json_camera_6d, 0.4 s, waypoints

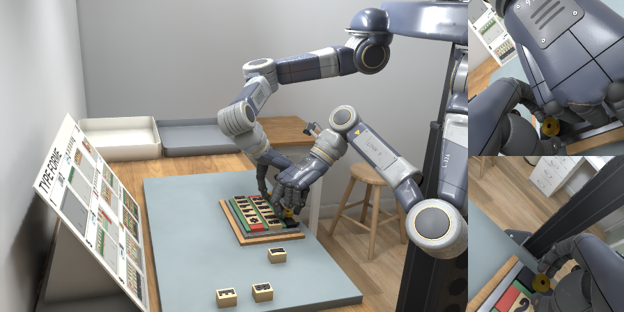R 99 92 1066, -2 94 35, 91 -13 40, 28, tips 15 26 125, 24 68 125, 6 68 125, -10 41 65, -21 40 59. L 127 126 977, -9 94 32, 91 -6 42, 27, tips 15 -26 124, 24 -68 125, 6 -68 125, -10 -40 66, -21 -40 59. Base. Camera 518, 3 -94 -35
{"right": {"position": [0.099, 0.092, 1.066], "rotation": [-0.425, -0.325, 0.845, 0.905, -0.134, 0.403], "gripper": 0.028, "thumb": [0.015, 0.026, 0.125], "index": [0.024, 0.068, 0.125], "middle": [0.006, 0.068, 0.125], "ring": [-0.010, 0.041, 0.065], "little": [-0.021, 0.040, 0.059]}, "left": {"position": [0.127, 0.126, 0.977], "rotation": [-0.415, -0.326, 0.849, 0.906, -0.060, 0.420], "gripper": 0.027, "thumb": [0.015, -0.026, 0.124], "index": [0.024, -0.068, 0.125], "middle": [0.006, -0.068, 0.125], "ring": [-0.010, -0.040, 0.066], "little": [-0.021, -0.040, 0.059]}, "base": [0.000, 0.000, 0.000]}

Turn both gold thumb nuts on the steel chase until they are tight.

{"right": {"position": [0.098, 0.091, 1.066], "rotation": [-0.394, -0.330, 0.858, 0.919, -0.125, 0.374], "gripper": 0.017, "thumb": [0.015, 0.032, 0.125], "index": [0.024, 0.063, 0.125], "middle": [0.006, 0.063, 0.125], "ring": [-0.010, 0.041, 0.065], "little": [-0.021, 0.040, 0.058]}, "left": {"position": [0.126, 0.125, 0.975], "rotation": [-0.411, -0.319, 0.854, 0.908, -0.059, 0.415], "gripper": 0.018, "thumb": [0.015, -0.031, 0.124], "index": [0.024, -0.064, 0.125], "middle": [0.007, -0.064, 0.125], "ring": [-0.010, -0.040, 0.065], "little": [-0.022, -0.040, 0.059]}, "base": [0.000, 0.000, 0.000]}
